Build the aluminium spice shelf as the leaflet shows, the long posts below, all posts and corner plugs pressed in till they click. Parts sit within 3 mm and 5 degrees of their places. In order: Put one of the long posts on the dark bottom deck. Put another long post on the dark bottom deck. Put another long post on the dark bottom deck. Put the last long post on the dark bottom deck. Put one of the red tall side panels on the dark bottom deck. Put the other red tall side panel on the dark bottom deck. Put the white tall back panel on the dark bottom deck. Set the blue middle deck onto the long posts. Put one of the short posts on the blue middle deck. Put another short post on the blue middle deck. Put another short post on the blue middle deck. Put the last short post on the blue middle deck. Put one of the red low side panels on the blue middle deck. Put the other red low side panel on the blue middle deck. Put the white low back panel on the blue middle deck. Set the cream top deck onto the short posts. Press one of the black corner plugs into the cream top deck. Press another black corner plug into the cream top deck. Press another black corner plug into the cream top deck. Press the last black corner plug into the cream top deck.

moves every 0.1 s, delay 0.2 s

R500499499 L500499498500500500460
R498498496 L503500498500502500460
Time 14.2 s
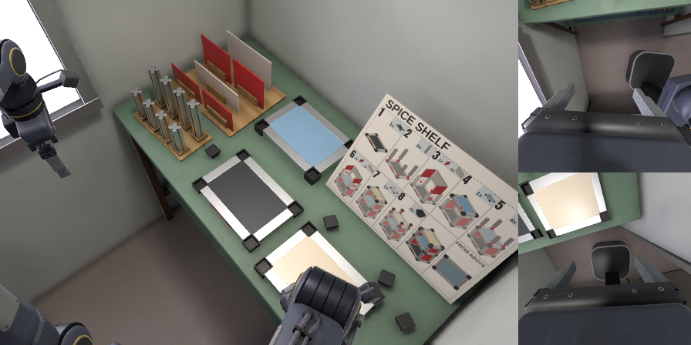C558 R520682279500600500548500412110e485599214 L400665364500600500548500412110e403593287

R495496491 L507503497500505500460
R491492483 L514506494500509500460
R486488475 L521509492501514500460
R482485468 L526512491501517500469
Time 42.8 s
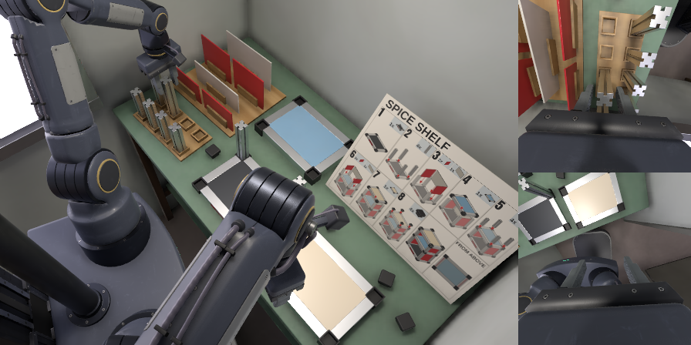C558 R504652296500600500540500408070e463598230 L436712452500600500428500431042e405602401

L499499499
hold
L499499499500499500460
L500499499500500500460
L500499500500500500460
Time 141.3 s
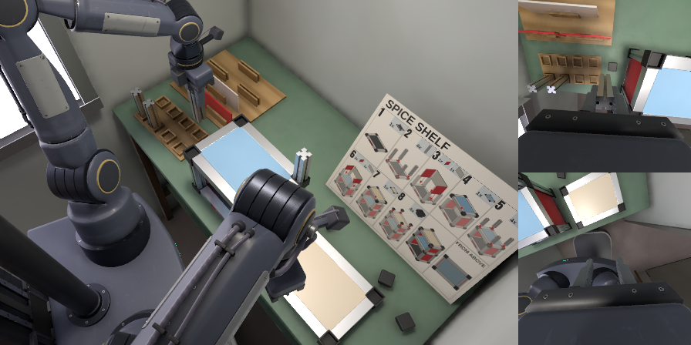C558 R504653296500600500541500409042e462597231 L466685419500600500566500425025e401596388

L541482487
L538492488500502499500
L528501491
L516505494
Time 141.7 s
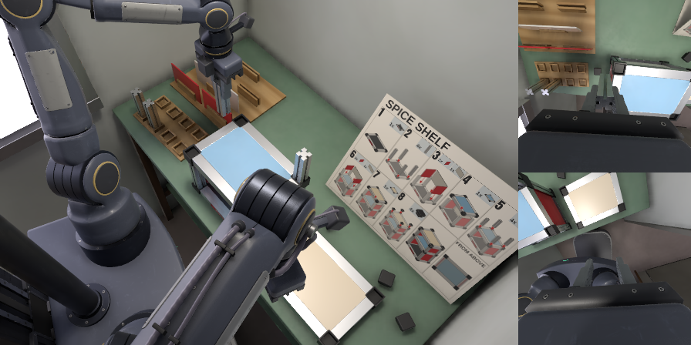C558 R504653296500600500541500409042e462597231 L483676414500600500565501424025e409602400

L506506497
hold
L499501500
hold
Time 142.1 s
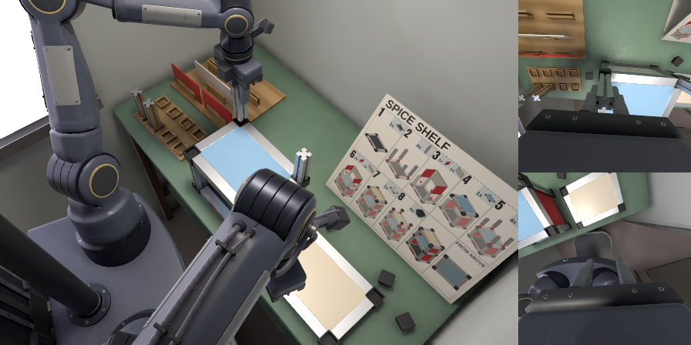C558 R504653296500600500541500409042e462597231 L489678412500600500564500423025e413604403

hold
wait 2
L499503499
L498506499
L498509499
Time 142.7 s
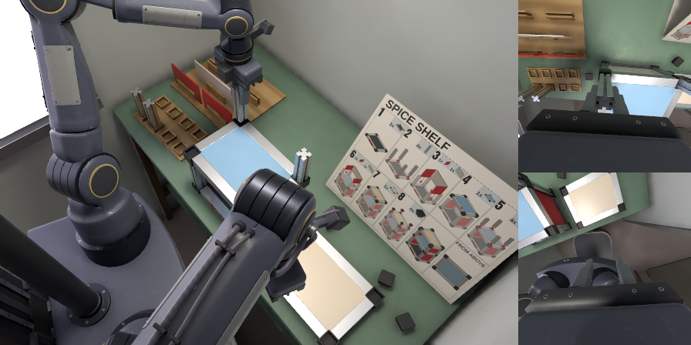C558 R504653296499600500541500409042e462597231 L489679412500600500564500423025e413604404

L498510499
L499509499
L499507499
L499504499
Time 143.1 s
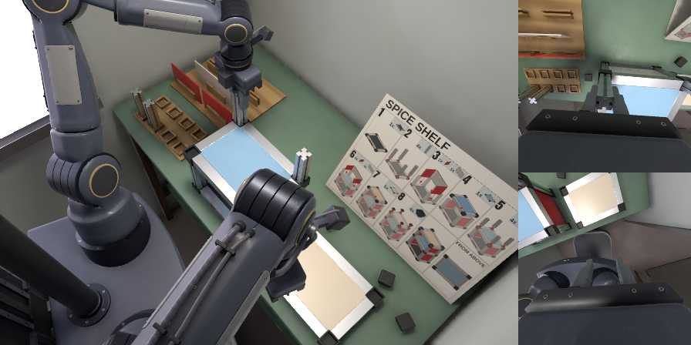C558 R504653296499600500541500409042e462597231 L489683412500600500564500423025e413604404

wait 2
L499505500
L499508500
L499510500
L499511500
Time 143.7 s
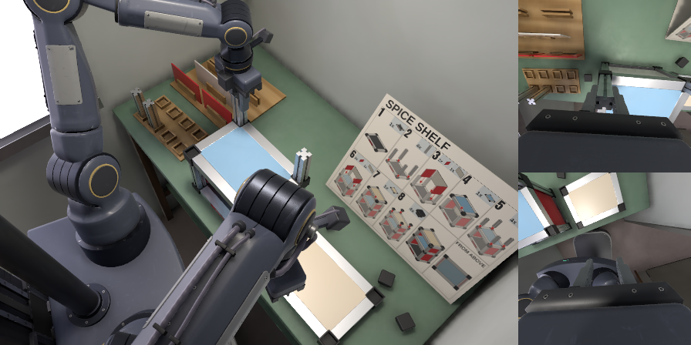C558 R504653296500600500541500409042e462597231 L489684412500600501564500423025e414605405

L499512500
L499511500
L499508500
L499504500
L499503500
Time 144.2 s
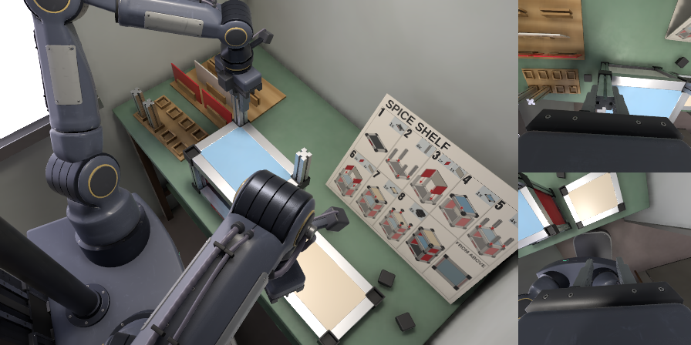C558 R504653296500600500541500409042e462597231 L489684412500600500564500423025e414605405

hold
hold
L499503499500501500517
hold
hold
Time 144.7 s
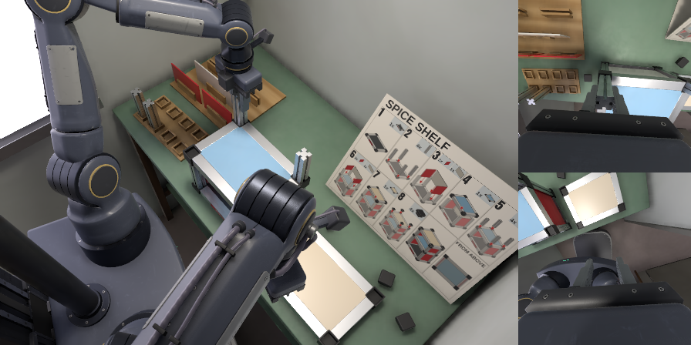C558 R504653296500600500541500409042e462597231 L489684412500600500564500423025e414605405

hold
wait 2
L499498500
L499493500
L498485500
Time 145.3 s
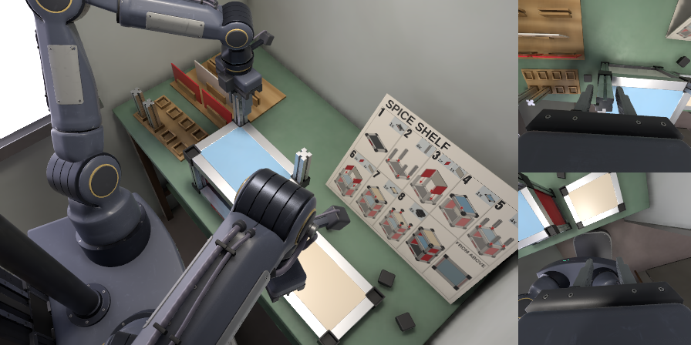C558 R504653296499600500541500409042e462597231 L489685412500600500564500423042e414605405

L496474500e493496494
L491467502500499500500
L480471507
L470479512500499500500
